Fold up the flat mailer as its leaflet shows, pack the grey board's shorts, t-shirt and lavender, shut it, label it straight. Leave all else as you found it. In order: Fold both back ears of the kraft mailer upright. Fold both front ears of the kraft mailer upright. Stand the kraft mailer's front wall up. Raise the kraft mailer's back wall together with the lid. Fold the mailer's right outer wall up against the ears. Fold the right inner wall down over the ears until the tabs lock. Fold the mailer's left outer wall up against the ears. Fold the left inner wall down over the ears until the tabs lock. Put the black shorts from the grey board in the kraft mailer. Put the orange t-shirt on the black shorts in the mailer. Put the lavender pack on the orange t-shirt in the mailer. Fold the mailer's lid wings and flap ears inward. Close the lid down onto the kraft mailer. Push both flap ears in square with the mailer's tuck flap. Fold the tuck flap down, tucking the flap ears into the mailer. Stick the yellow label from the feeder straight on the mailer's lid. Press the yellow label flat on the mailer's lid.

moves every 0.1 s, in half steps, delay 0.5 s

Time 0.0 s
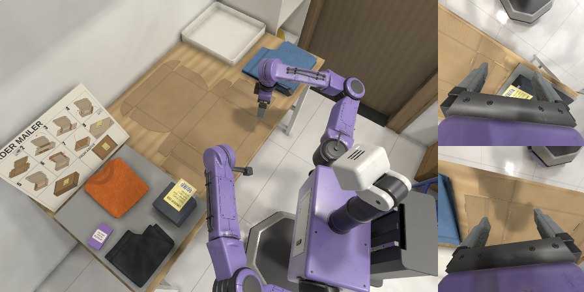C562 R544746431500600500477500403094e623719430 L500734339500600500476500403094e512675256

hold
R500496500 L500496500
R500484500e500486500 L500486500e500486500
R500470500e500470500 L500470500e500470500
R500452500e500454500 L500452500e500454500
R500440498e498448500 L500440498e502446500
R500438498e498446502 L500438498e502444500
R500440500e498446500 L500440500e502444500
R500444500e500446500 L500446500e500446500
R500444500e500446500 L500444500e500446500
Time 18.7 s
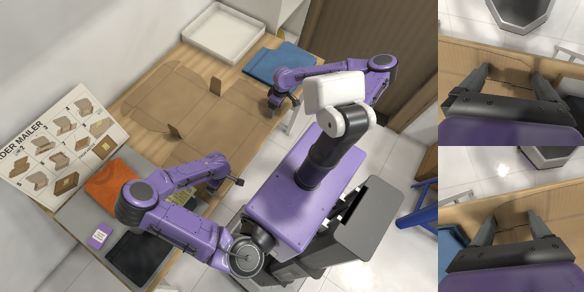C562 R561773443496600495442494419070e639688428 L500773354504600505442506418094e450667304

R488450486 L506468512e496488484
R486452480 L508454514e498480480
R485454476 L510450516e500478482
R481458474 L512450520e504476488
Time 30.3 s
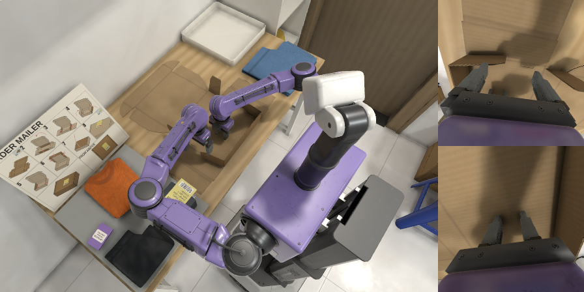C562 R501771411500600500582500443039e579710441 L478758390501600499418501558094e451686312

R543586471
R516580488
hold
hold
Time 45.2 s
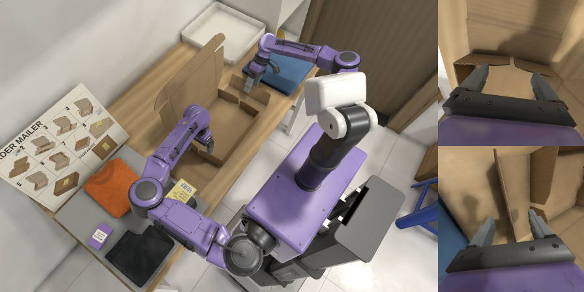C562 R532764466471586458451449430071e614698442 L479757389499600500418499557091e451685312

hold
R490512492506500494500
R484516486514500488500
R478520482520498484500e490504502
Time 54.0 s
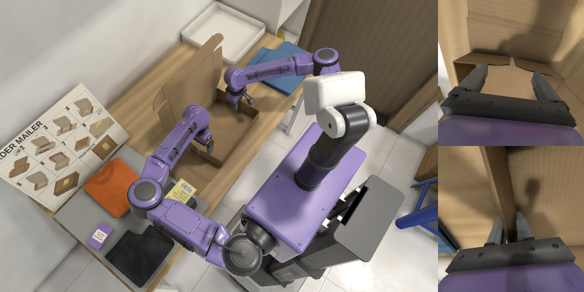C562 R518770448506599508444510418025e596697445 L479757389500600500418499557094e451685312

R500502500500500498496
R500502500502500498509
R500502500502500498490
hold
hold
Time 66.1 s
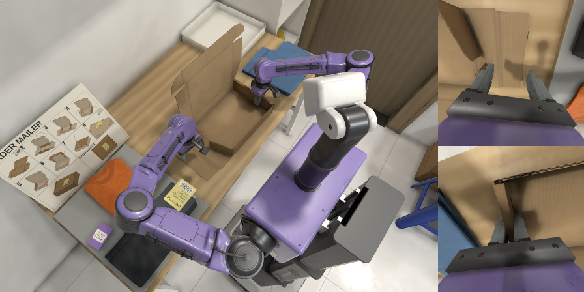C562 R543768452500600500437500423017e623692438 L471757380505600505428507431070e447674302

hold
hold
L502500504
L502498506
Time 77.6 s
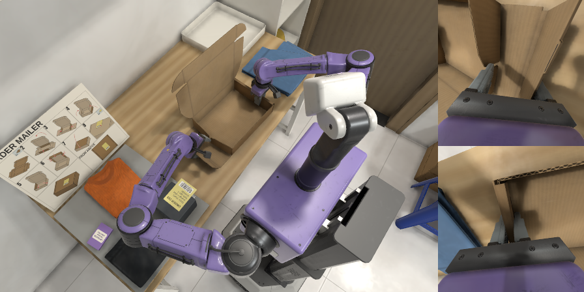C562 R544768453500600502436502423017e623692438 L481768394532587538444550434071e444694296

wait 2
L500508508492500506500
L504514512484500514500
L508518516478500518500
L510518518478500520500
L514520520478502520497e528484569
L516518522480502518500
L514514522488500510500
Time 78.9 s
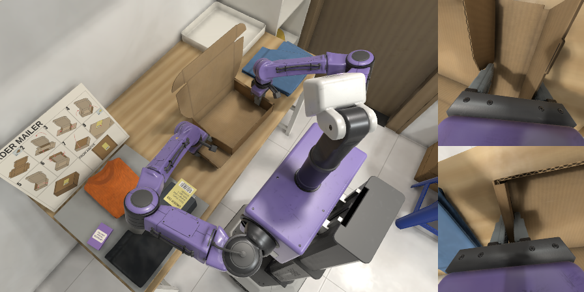C562 R544768453501600502436502423017e623693438 L482770395518596522438529427071e448688307

L518454520516500486497
L521454524516500486497e490502482
L525456529516500486506
L527458533516500486500
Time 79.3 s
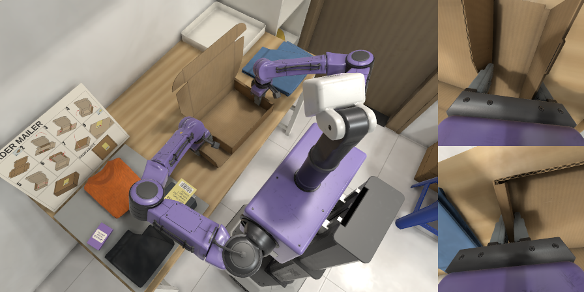C562 R544768453501600502436503423017e623693438 L483770396515597518437524426081e451687312

L527464527516500484500
L522478498516500484500
L519492462516500484506
L523510437516500484500e470522415
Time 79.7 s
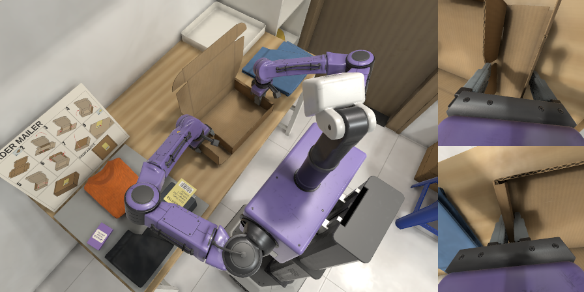C562 R544768454501600502436502423017e623693438 L484763398520595525439532428087e449685309

L530520431514500486500e474528417
R498518494 L541536437512500486500
L551544453510500488500
L548532481508500492500
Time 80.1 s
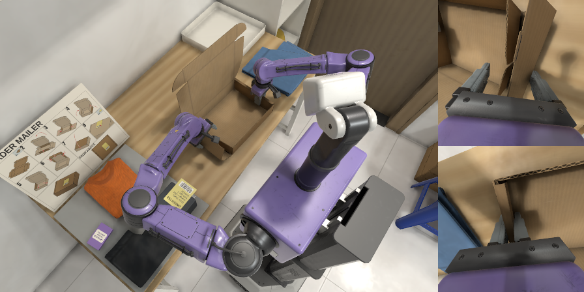C562 R544768453501600502436502423017e623692438 L487757399526591532441541430093e448684306

L540510509
L527478525508500492500
L525452531516500484500e498510490
L523440533525502477500e495526470
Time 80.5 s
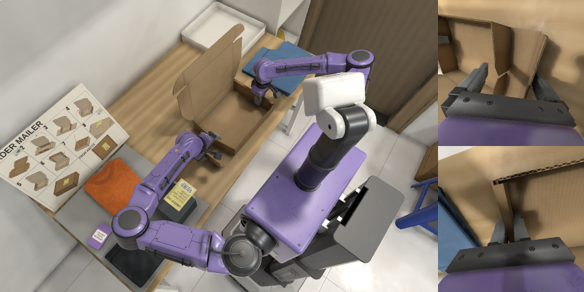C562 R544768453501600502437502422017e624692438 L492760388533586540445551434093e443688293

L523438533531502473500
L521448530535502471500
L521460530537500469500
L521476530537500469500
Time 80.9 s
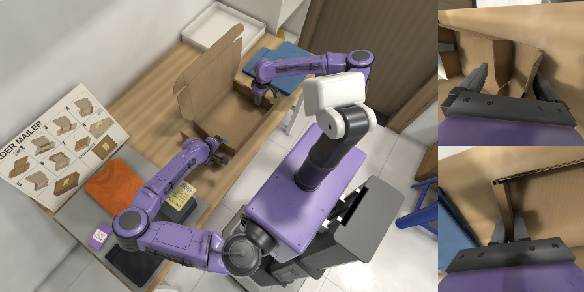C562 R544768453501600502437502422017e623692438 L499761388536583543447556437094e443690293

L521492530535500471500
L516500522526500479500
hold
hold
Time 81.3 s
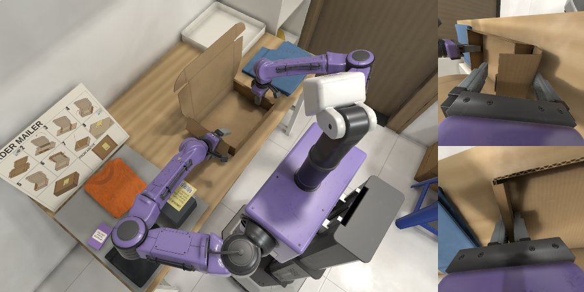C562 R544768453501600502437502422017e623692438 L503751392548568556456574448094e443694288

hold
hold
L500502504500496500500
L500504502500492500500
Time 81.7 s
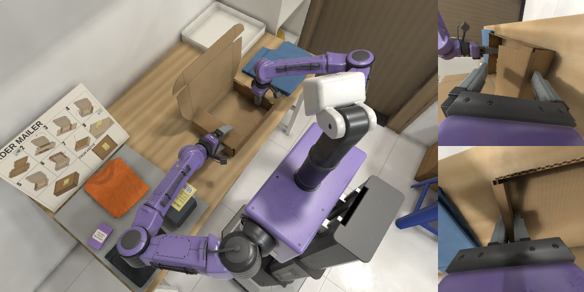C562 R544768453501600502437502422017e623692438 L506749396556548567469588463093e444705284

L498514498500492500500
L494526494498496500471e500506492
L496528496486498508500e498486512
L500524504474500517482
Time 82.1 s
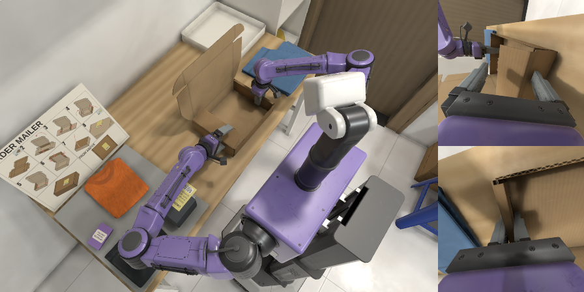C562 R544768453500600502437502422017e623692438 L506749396556547568470588464093e444706283

L506518510465500525500
L504520512461500529503
L502518510461498531500
L500518510461498531500e516440580
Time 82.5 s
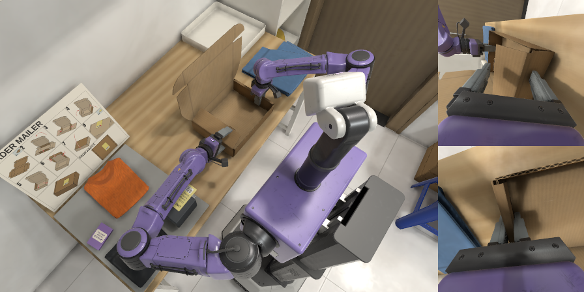C562 R544768453500600502437502422017e623692438 L506751395554548569470588462069e444705282

L502518508461500531500
L502520508461500529496
L500524506461500529500
L498530504461500529495
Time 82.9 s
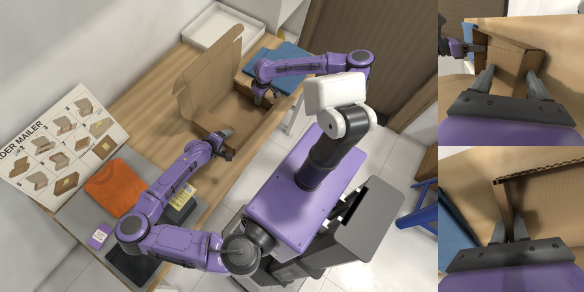C562 R544768453500600502437502422017e623692438 L506754396546567558459574447068e443696291

L494540498463500529500e546472577
L490548494465500527485e543484565
L488538488465500525500e541488557
L486524486464500521484
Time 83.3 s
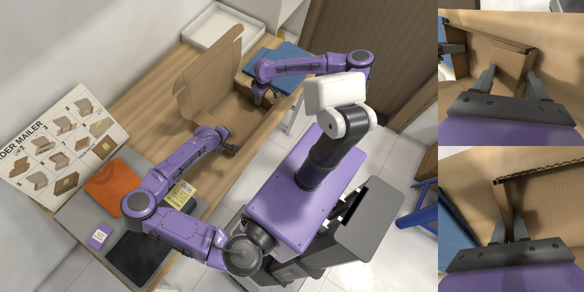C562 R544768453500600502437502422017e623692438 L507757397532586541448552432064e447686304

L488508488462502509500
L490500492462502497494
L490498492460502485496
L490498492462502481500
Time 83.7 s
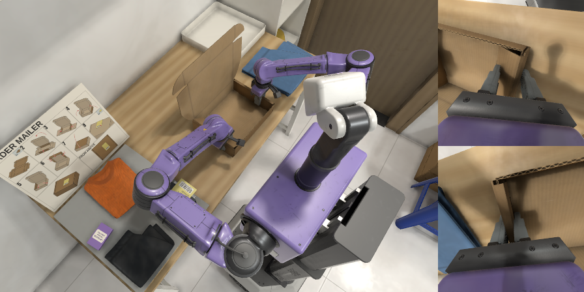C562 R544768453500600502437501422017e623693438 L506764396516596521441527424045e454680317

L490498492462502477500e516538520
L490498492465500475500
L492500492467500471500
L492502494469498469500
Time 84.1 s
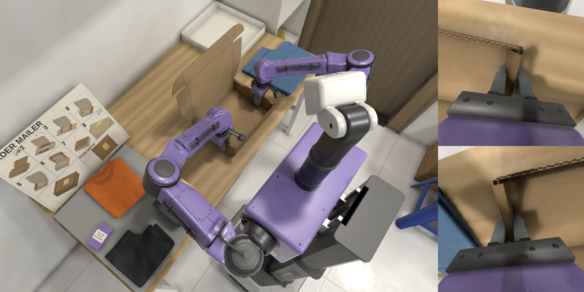C562 R544768453500600501437501422017e623692438 L504765394513599497439505421026e461680326

L492504494471498469503
L490506494473498471500
L492506494480498480500
hold
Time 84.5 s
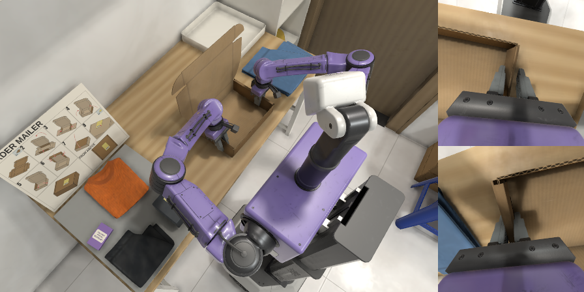C562 R543768453500600501437501422017e623692438 L503764392525594478439498421027e463685329

L496506498
hold
hold
hold
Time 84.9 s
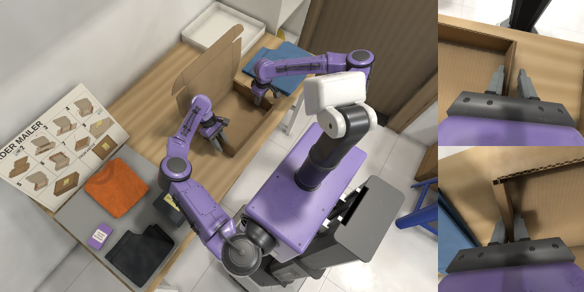C562 R543768453500600501437500422017e623692438 L503764391542583463439496421031e467691332

hold
L494514498496502502500
L494522496494502504500
L492528496492502506500
L492530494492500506500
L492534494492500506500
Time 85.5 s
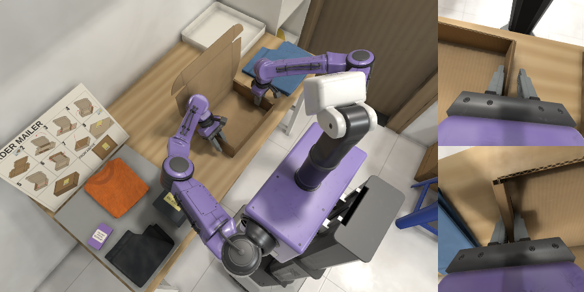C562 R543768453500600501437500422017e623692438 L502764391544581462439496421031e469693333

L492538492490500504500
L492536492
hold
L494526492488500494500
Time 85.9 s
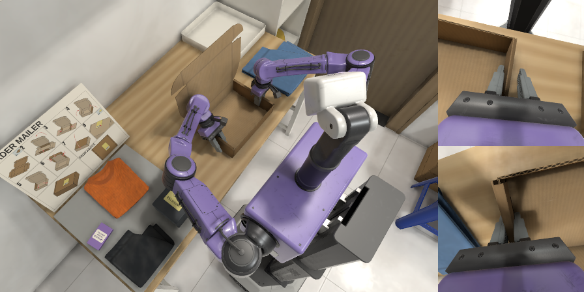C562 R543768453500600501437500422017e623692438 L502766391542581460439493421031e470694334

L496520492
hold
hold
R498510500 L498506498494500496500e502514500
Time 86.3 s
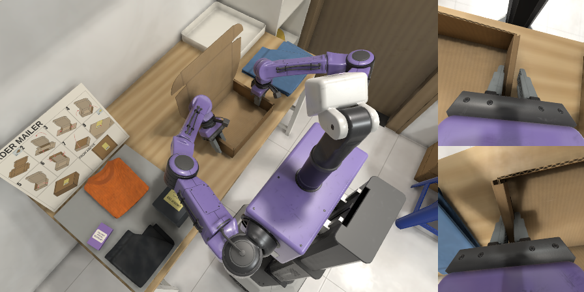C562 R543768453500600501437500422017e623692438 L502768391538584460439490421031e471694335

R496504502500500498500 L500490506502500502510e492496494
R496502502 L496452512514502512500e474456483
L490412514528502523505e463412469
L474388495533502531500e445388441
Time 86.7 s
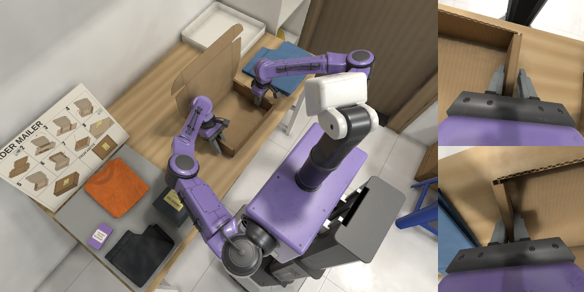C562 R543768453500600501437500422017e623692438 L501769391537584460439489422031e472694336

L461392467533502529506
L445416435526502521500
R500502498500502500500 L434440413518500512504e432434386
R504502486500512500500 L428462396512500506500e435458377
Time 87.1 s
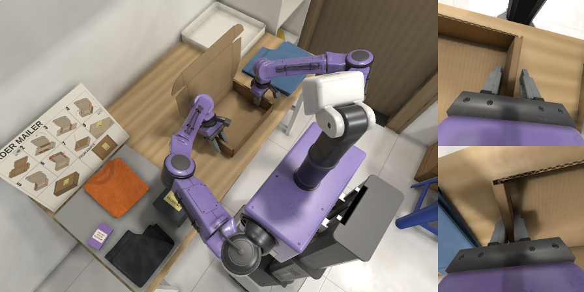C562 R543768453500600501438501422017e623693438 L501765393532588464439490421046e470692334

R509502472500526500500 L426474390508500504504e443474373
R511502460500536498500 L426482386506500504500e451484369
R511502456500540498500 L426486386504498504503e461492367
R511502456500540500500 L426490386504498502500e471500365
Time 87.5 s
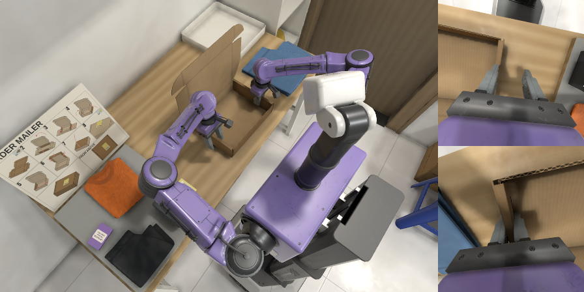C562 R543768453500600501437501422017e623692438 L494747387517597482439496421056e459673322

R513502456498540500500 L424494386504498502504e481508360
R513502456498540500500 L425494384504500502500e491514356
R513502458498536500500 L425494384504500504504e501524356
R509502472500524498500 L427496384506500504500
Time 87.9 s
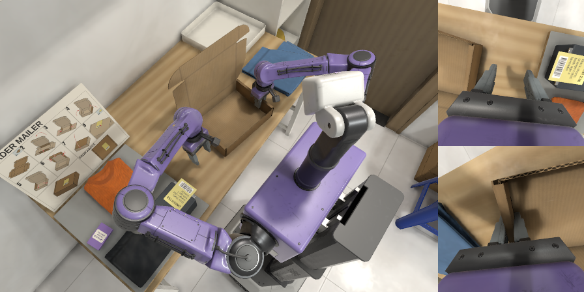C562 R544768448500600501426501432017e625692437 L481742368514598488440499420063e449667300

R504502486 L426496386506498504503
L426496386504498504500
R500502498498502500523 L424496386504498504504
L424502386504500504500
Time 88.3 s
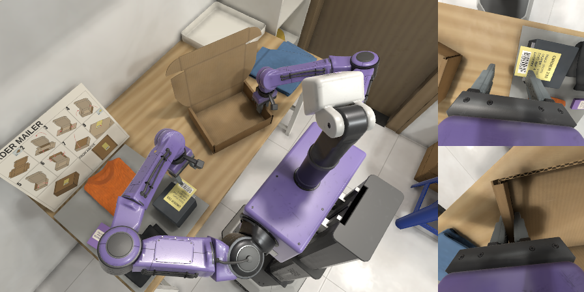C562 R546768441500600501412500452017e627692436 L468741349513599492440501420071e445668276

R502496500 L427512384504500504503
R500462500 L426524386504500504500
R502426502 L428534388504498504504
R508400504 L428546390504498502500
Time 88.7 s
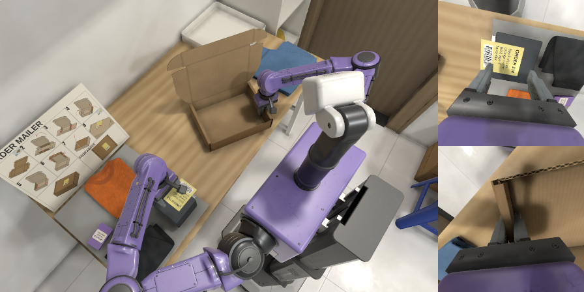C562 R547768438500600501409501459017e628692436 L455739329510599496441503419078e448673251

R522396510498498498500 L430552392504498502503
R544408519 L432558392504500504500
R563422527498498498505 L432560394506500504507e561542459
R579434536 L432560394506500504500e555534467
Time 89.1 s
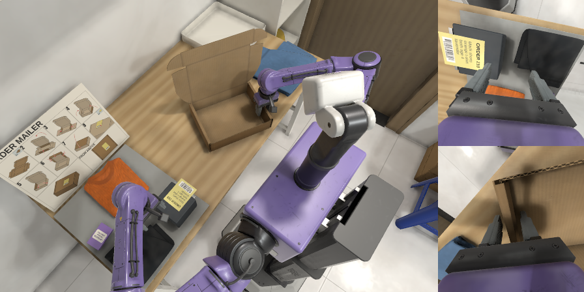C562 R547765438500600500409500459040e629692435 L442741310508600500441505419085e458684231

R583444536500500500500 L436556399504498504500
R561464525e543492459 L456540427e526518487
R532482513 L477524461e514508492
L492508488500500502500
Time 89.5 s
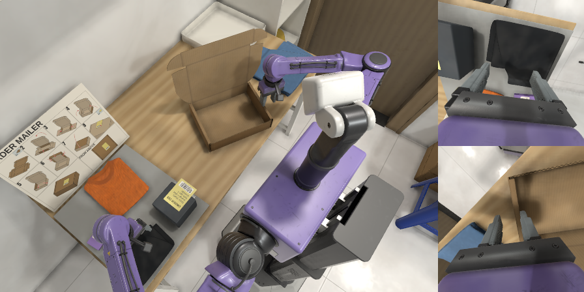C562 R552748440500600500409500458040e634689432 L430750292507600504442507419094e470695220

hold
hold
hold
hold
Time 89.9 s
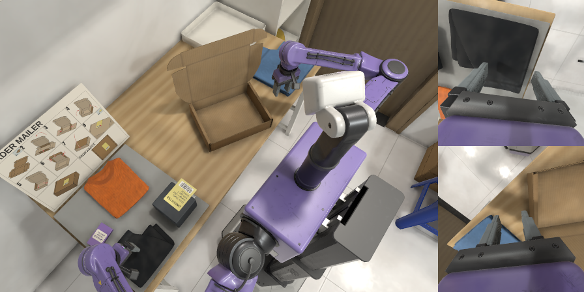C562 R564739445500600500409500459045e644688423 L421758277505600507442509419094e478700215

hold
hold
hold
hold
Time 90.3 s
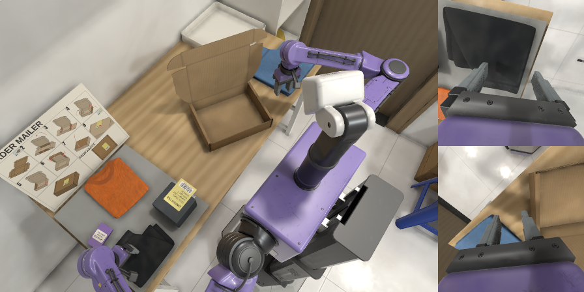C562 R564739445500600500409500458045e645687422 L420759276505600507442508419094e478700215

L502498498
hold
L502498498
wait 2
L500526502500498500500
L500550502500496500500
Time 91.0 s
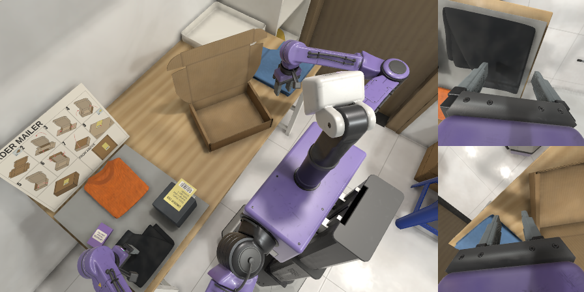C562 R564739445500600500409500459045e645687423 L420759276504600507442508419094e478700215

L502556502
L500540500
L492522492506500496500
L486512484512502492496
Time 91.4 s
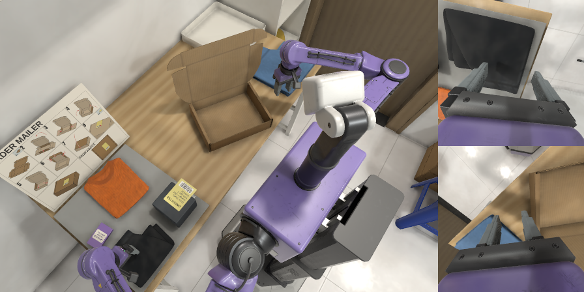C562 R564739445500600500409500459045e645687423 L420759276504600507442508419094e479700215

L482516478520504484500
L481518476528502481500
L479516474530500479500
L479510474530500479473
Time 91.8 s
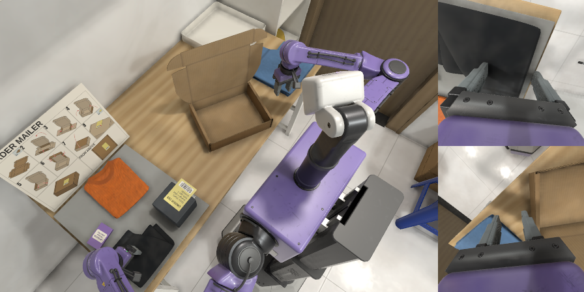C562 R564739445500600500409500459045e645687423 L420767276505600507444508418094e478700215

L482504478532500479500
R498500500 L484508478533500477483
L486506484535500477500
L490508486533500477489
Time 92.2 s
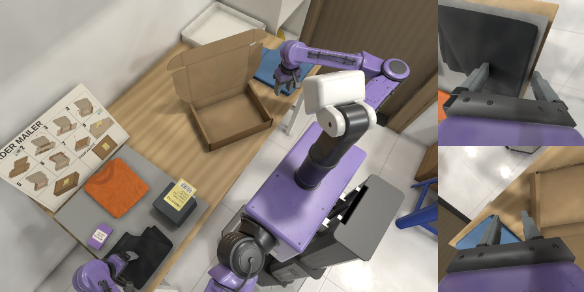C562 R565739446500600500409500459045e645687422 L418768273515597520444525421091e478701215

L492506488533500477500
L492502488530500479491
L490490488520500486500
L490476490508500494490
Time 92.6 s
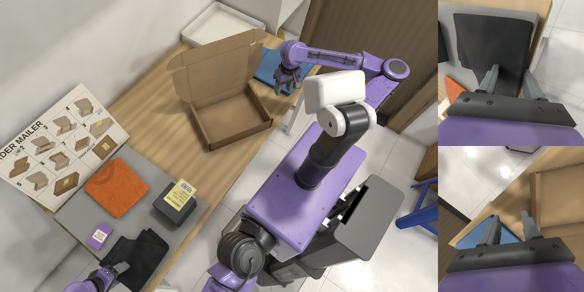C562 R565739446500600500409500459045e645687422 L415769270528587540449549429050e475700217

L496464498502500498487
L502462504500500500490
L508464512500500502490
L512462518500500502490
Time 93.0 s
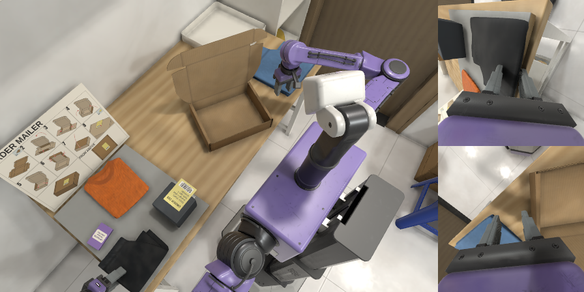C562 R565739446500600500409500459045e645687422 L414769268540572556458569441036e468696221

L517452524500500500491
L521438528498500500492
L527424539490500506493
L533414547480500514493
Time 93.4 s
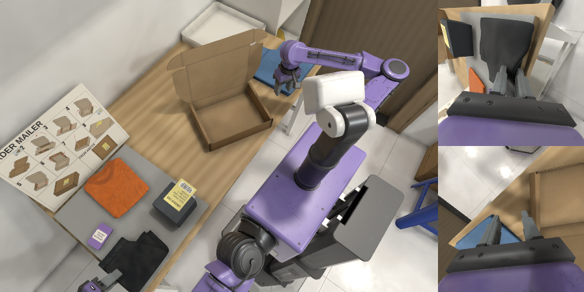C562 R565739446500600500409500459045e645687423 L414763268541570558459571443020e468696221

L539408555474500519493e528512485
L541408557472500521500e518506490
L543412559472502519500e502496498
L543416563472502519500
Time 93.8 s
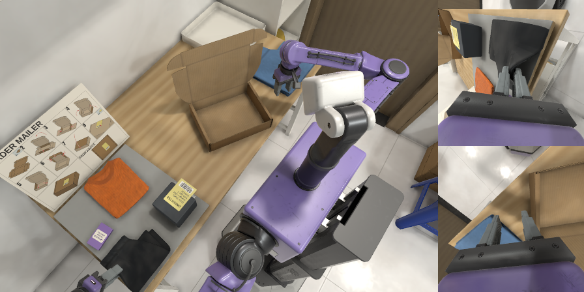C562 R564739445501600500409500459045e645687423 L416754272541571557459570442013e473699218

L547420567472502519500
L547428567474500519500
L535450549482500514500
hold
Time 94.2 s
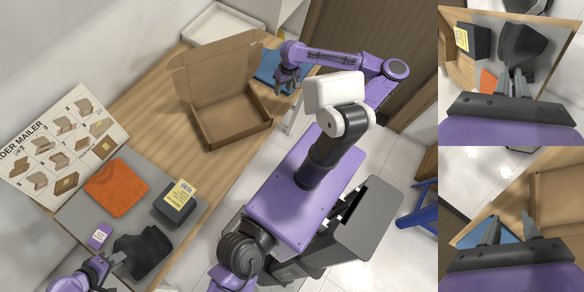C562 R565739446501600500409500459045e645687423 L423739281531583545452555432013e478701215

hold
hold
hold
hold
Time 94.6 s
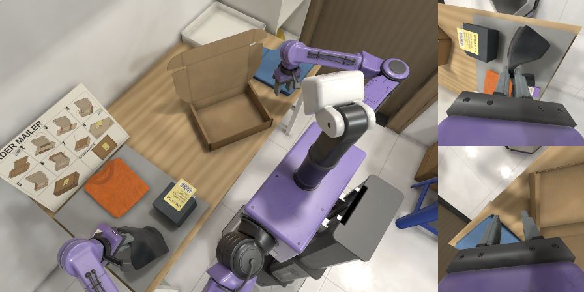C562 R564739446501600500409500459045e645687423 L431726292521593530446536424013e475698216

R502494502e500494500 L502492500e500492500
R500480500e500482500 L500480500e500480500
R500464500e500464500 L500464500e498464502
R500448500e500452500 L500448500e498452502
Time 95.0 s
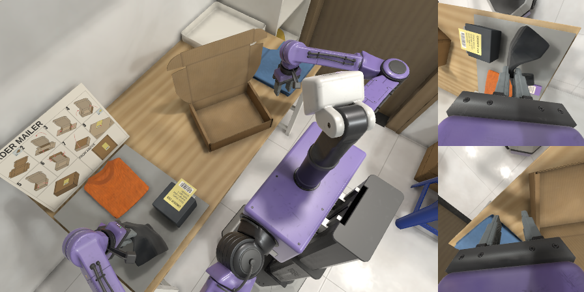C562 R564739445501600500409500458045e645687423 L432724294519594528445534423013e474696217

R500436500e500446500 L500436500e498444502
R500432500e498444502 L500432500e498440502
R500436500e498442502 L500434500e498440502
R500442500e500442500 L500440500e500442500
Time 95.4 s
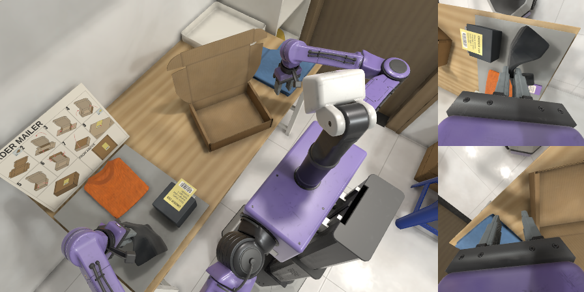C562 R564737446500600500409500459045e645686422 L432722294519594528445534423013e474695217

R500444500e500442500 L500442500e500442500
R500444500e500442500 L500444500e500442500
R502446500e500444500 L502444500e500444500
R502448500e500446500 L502446500e500446500
